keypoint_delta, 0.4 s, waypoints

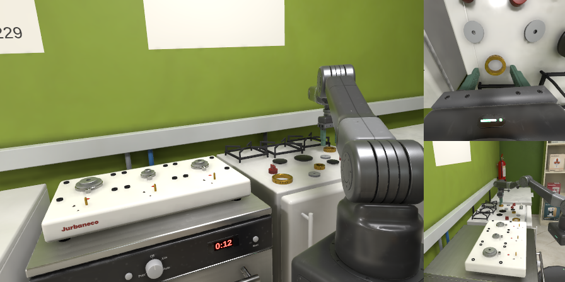R 520 323 1223, 0 100 0, -93 0 -36, 70. Base. Camera 1215, -1 23 97, 100 7 0

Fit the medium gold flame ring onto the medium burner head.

R498526500499499499499499499 B500500500
